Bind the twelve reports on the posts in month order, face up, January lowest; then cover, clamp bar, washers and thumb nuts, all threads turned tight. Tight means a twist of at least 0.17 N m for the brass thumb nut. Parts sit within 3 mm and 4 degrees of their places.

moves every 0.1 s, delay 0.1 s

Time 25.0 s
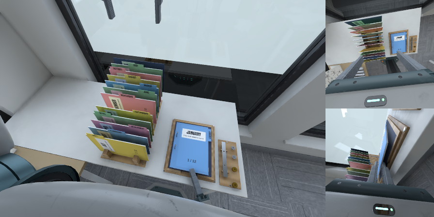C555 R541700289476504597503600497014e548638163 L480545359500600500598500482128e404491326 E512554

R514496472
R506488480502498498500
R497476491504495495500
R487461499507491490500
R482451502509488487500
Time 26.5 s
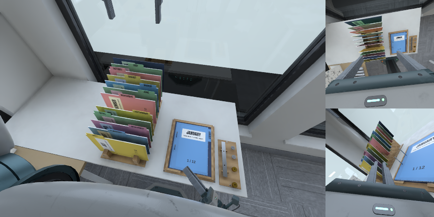C555 R527670287436496577540584537017e571635159 L480545359500600500598500482128e404491326 E512554

R481497512510485485500
R481498512510485485503
R481498513510485485500
R481498513510485484500
R481498513510485484500
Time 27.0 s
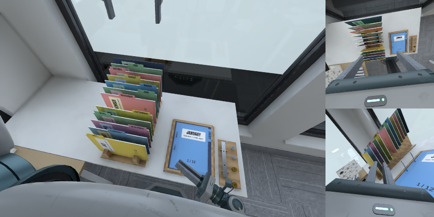C555 R517669293419502559546564561020e587643175 L480545359500600500598500482128e404491326 E512554

R482498512510485484500
R482498512511485484500e522512542
R482498512511485484500e519512544
R482498513511485484500e516511546
R482499513510485484503
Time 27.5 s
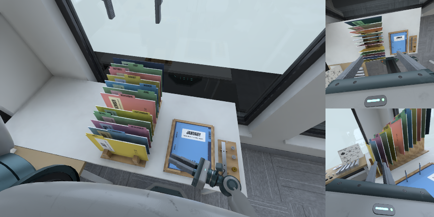C555 R510668298411513543544544578020e594647188 L480544359500600500598500482128e403491326 E512554

R482499513510485485500
R482500513510485485500
R480500513510485484500
R478501514510485484500
R473502515510486485500
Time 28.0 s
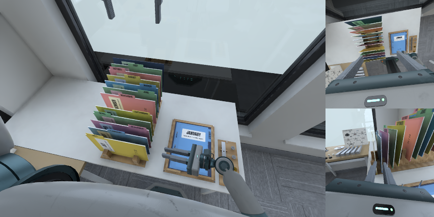C555 R501668304408528526532521592023e599651209 L480545359500600500598500482128e403491325 E512554

R470504515509487486500
R472504511506491490500
R478504507504495495500
R486503503501498498500
hold
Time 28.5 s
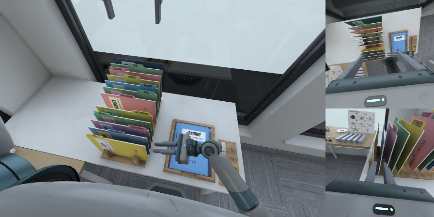C555 R490670309410542515519506598023e594654227 L480545359500600500598500482128e404491325 E512554

hold
R500500499
hold
hold
hold
R494502501
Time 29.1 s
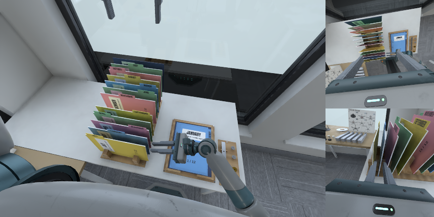C555 R488671310411542514518505598023e592654228 L480545359500600500598500482128e403491325 E512554

R487505503
R477509505501500500500
R471511507
R471512506
R477509505
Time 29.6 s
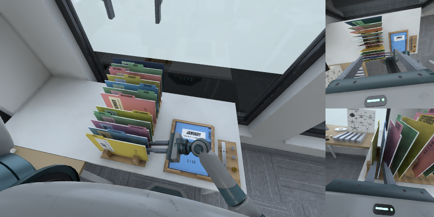C555 R480674312410542514518505598023e587655230 L480544359500600500598500482128e403491325 E512554

R487505502
R495502501
hold
R500499499500500500477
hold
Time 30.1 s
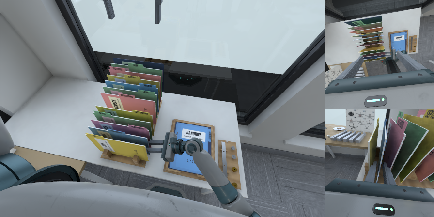C555 R475676313411542515518505598023e582656232 L480544359500600500598500482128e403491325 E512554

hold
hold
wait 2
R509492498
R519484496
R533471494
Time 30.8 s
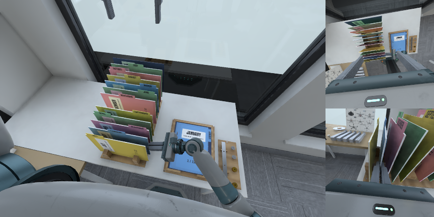C555 R477675312411543514518505598004e582656232 L480545359500600500598500482128e404491325 E512554

R543462493501500502500
R551458491
R554459491
R557464490
R559470489
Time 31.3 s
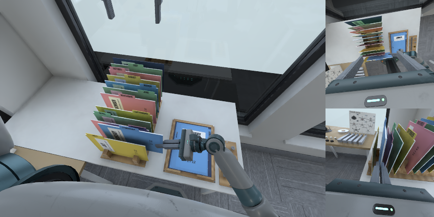C555 R496660310411543514518504598004e597652230 L480544359500600500598500482128e403491325 E512554

R562479488
R564485487
R565491487e546473474
R566495486e542471472
R565498486
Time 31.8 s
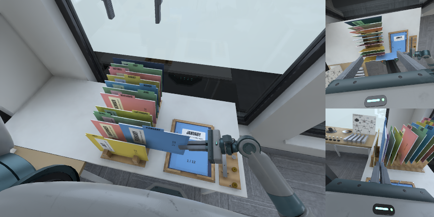C555 R526653305411542514518504598004e622640220 L480544359500600500598500482128e403491325 E512554

R566499486
R565500486498502503500
R563500486497505505500
R551503487494509509500e511482464
R536505490492512513500
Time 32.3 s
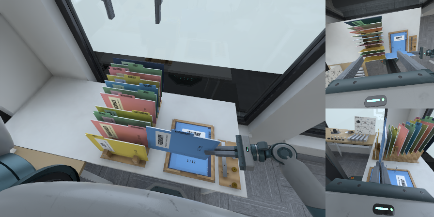C555 R553653299409538517522509597004e636627205 L480545359500600500598500482128e403491325 E512554

R519507492490513515500
R508507495490514516500
R502508496489514516500
R500508496489515517500
R501507496490514517500
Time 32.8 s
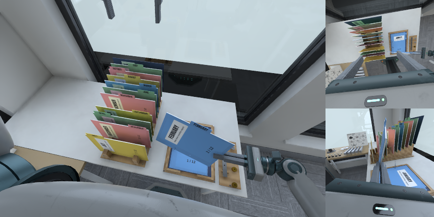C555 R558656298407523530536528589004e631628195 L480544359500600500598500482128e403491325 E512554

R501507496490514516500
R501507496490514516500
R500508496490514516500
R499508497490514516500
R498508497490514516500
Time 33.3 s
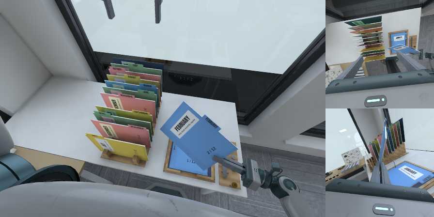C555 R559660296413507549545553572004e618632181 L480544359500600500598500482128e403491326 E512554

R497508498490514516500
R495508498491514516500
R493508498491514516500
R491509498491514516500
R490508499491514516500
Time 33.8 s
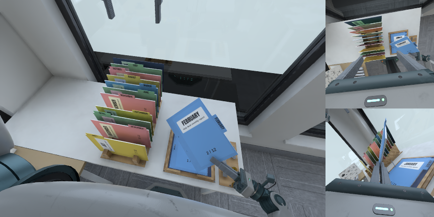C555 R557664296424498565544572554004e606635174 L480544359500600500598500482128e403491326 E512554

R488509499491513517500
R486509500491513516500
R484509500491513516500
R481509500491514516500
R480509499491514516500
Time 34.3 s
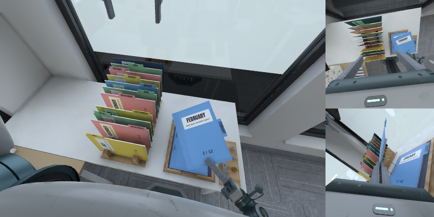C555 R552668296440493580534588533004e590637166 L480544359500600500598500482128e403491326 E512554

R479510500491514516500
R479511500491513516500
R479511500491513516500
R478513499491513516500
R479518499491513515500
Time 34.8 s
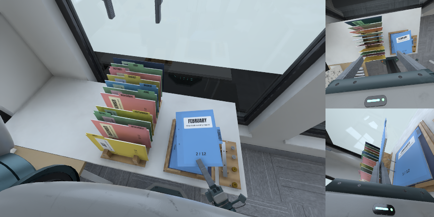C555 R544673296461495592516598512004e569637160 L480544359500600500598500482128e404491326 E512554

R480522499492513515500
R485522499494509511500
R491518500497506506500
R497512500499502502500
R500506500
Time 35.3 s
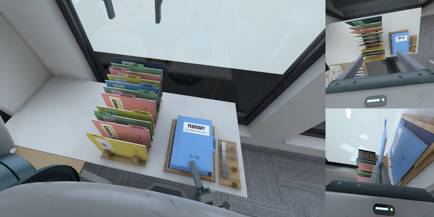C555 R537682297475500597500600500004e550636160 L480544359500600500598500482128e404491326 E512554

hold
hold
hold
hold
R500501499
R500504500502500500500
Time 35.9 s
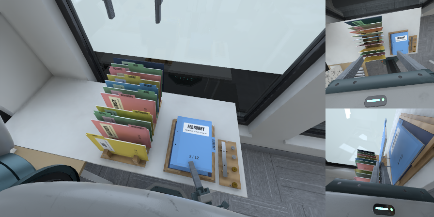C555 R537684297476500597500600500004e549636161 L480544359500600500598500482128e404491326 E512554

R500506500
R500507500
R501507499
R501506499
R501504499
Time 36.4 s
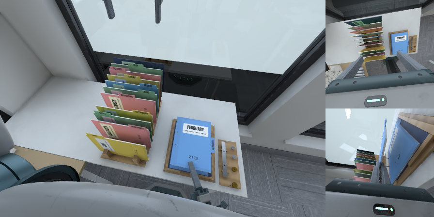C555 R537687297475500597500600500004e548637162 L480544359500600500598500482128e404491326 E512554

hold
hold
hold
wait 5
R501504499
R501511499500500499500
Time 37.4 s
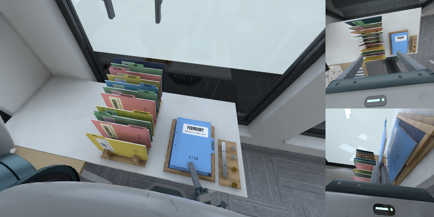C555 R537688297475500597500600500004e548638163 L480544359500600500598500482128e404491326 E512554

R501520499499500498500
R500526499
R500525499499500498500
R500521500498500499510
hold
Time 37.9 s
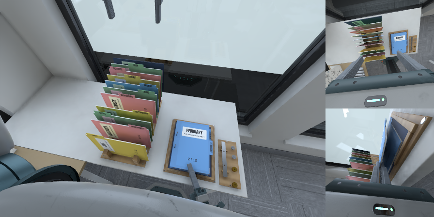C555 R537697297475502597502600498007e547640167 L480544359500600500598500482128e404491326 E512554

R501503498
R503498493
R506498488
R510498480
R514498475
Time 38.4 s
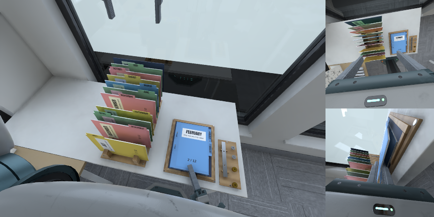C555 R539699294475504597503600497015e548639165 L480545359500600500598500482128e404491326 E512554

R515498470
R516498469
R516498469
R515496471501500499500
R506488480502498497500
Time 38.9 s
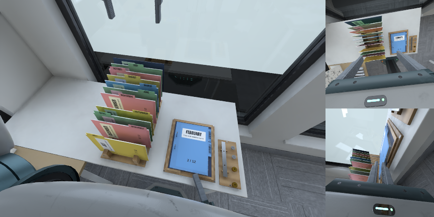C555 R545698282475504597503600497014e551635158 L480544359500600500598500482128e404491326 E512554

R497477490504495494500
R487463500507491490500
R481453504509488487500
R478450509511486486500
R479454514511485485500
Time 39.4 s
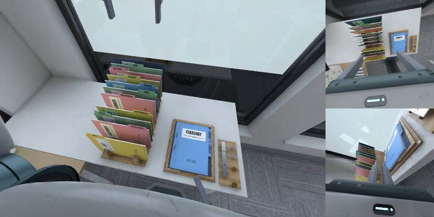C555 R540683281463499593517598508014e557630153 L480544359500600500598500482128e404491326 E512554

R481461521511485485500
R482467527511485485500
R483472531511485485500
R483476534511485484503
R484480537511485484500
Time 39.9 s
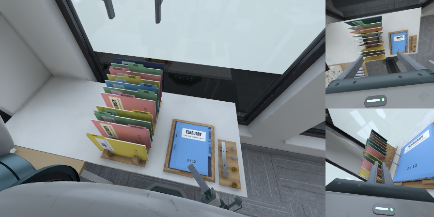C555 R532669293443496582535589529017e574636160 L480544359500600500598500482128e404491326 E512554

R485482539511485484500
R486485540511485485500
R486486541511485484500
R486487542511485484500e543518566
R486487543510485484500e540514570
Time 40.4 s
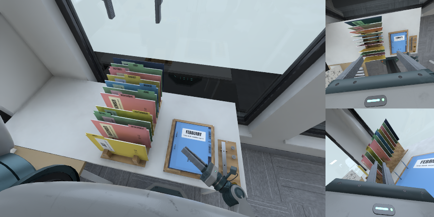C555 R526663308427498568544575550017e590644178 L480544359500600500598500482128e404491326 E512554

R486488543510485484500e536511573
R487488542510485484503
R487489542510485484500
R487489542510485484500
R488489542511485484500
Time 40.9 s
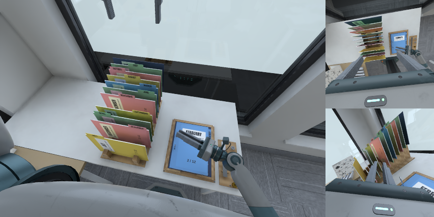C555 R519658327414507551546555570020e604649209 L480544359500600500598500482128e403491325 E512554

R488489542511485484500
R488489542511485484500
R488489543510485484503
R488489543510486484500
R487489543510486484500
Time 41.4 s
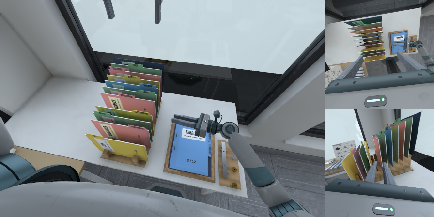C555 R513653347408522531537529588023e609645248 L480544359500600500598500482128e403491325 E512554

R485490543511485484500
R483491543511485484500
R479493541510487485500
R476496537508489487500
R476499526505493491500
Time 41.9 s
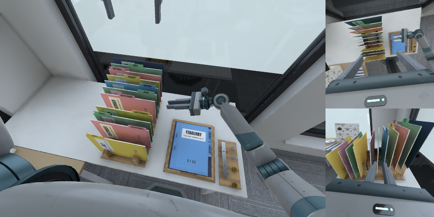C555 R506651364409537518523510597023e604637272 L480544358500600500598500482128e403491325 E512554

R480501514503496495500
R487501505
R494500501501500499500
R498499500
hold
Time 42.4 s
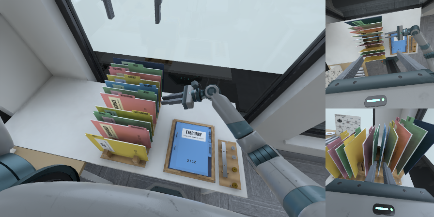C555 R499651369410542514518505598023e598633284 L480544358500600500598500482128e403491325 E512554

hold
R494502501
R487505502
R476509504
R471512506
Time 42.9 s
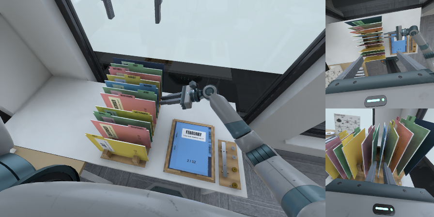C555 R496652370410542515518505598023e596633284 L480544358500600500598500482128e403491325 E512554

R471512506500500499500
R477509505
R487505503
hold
hold
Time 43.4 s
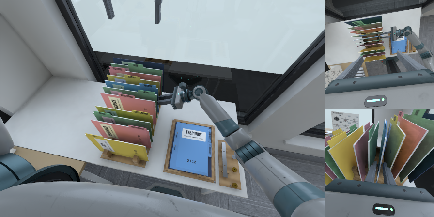C555 R487657373411543514518505598023e587634288 L480544358500600500598500482128e404491324 E512554

R501499498500500500477
hold
hold
hold
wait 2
R509492498
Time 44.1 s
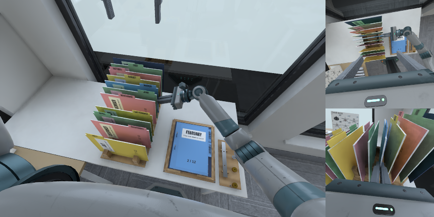C555 R486657373411543514518505598004e587634288 L480544358500600500598500482128e403491325 E512554

R519483496
R533470494
R543460492
R552457491
R555458490
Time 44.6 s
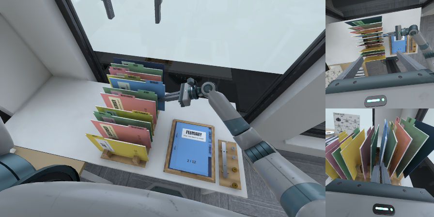C555 R500646370411544514518505598004e599631286 L480544358500600500598500482128e403491324 E512554

R558463489501500502500
R560469489
R563478488
R565484487
R566491486
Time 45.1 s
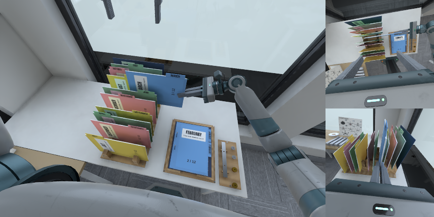C555 R523635367411543514518504598004e613626281 L480544358500600500598500482128e403491324 E512554

R566494486
R566497485
R566498485
R564500482498502503500
R559502478497505506500
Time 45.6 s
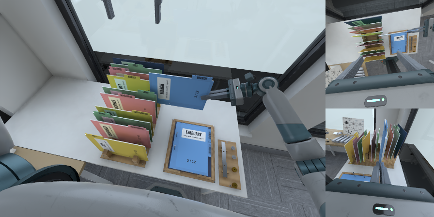C555 R554633361411543515518505598004e631621269 L480544358500600500598500482128e403491325 E512554

R546507473494509510500
R530511470492512513500
R514513469490513515500
R503514470490514516500
R497514471490514517500
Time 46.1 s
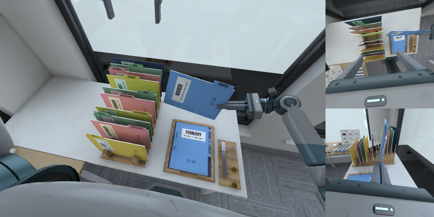C555 R568638351408531524531519593004e636623252 L480544358500600500598500482128e403491325 E512554

R495515472490514517500
R495515472490513517500
R496515473490513517500
R495515472490513517500
R495515472490514516500
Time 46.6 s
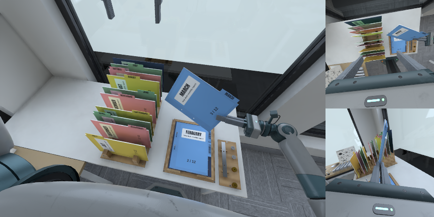C555 R567645339410513541542542580004e633631229 L480544359500600500598500482128e403491325 E512554

R494515472490514516500
R494515473490514516500
R492516474490513517500
R490515474490513517500
R488516474491513517500
